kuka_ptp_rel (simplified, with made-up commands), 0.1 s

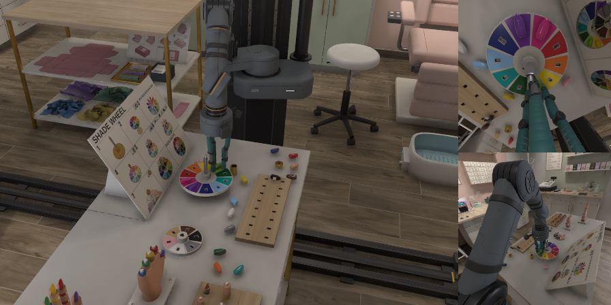R joints 73 -71 39 100 -12 49 -11, 494 -162 57, 0 0 -100, -7 -100 0, 29. Torso joints 702. Base. Camera 1769 -139 985, -82 1 -57, 1 100 1

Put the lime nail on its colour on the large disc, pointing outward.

PTP_REL {A1 -0.06, A2 0.03, A3 -0.51, A4 0.10, A5 -0.14, A6 0.45, A7 -0.09}
GRIP(29.4)
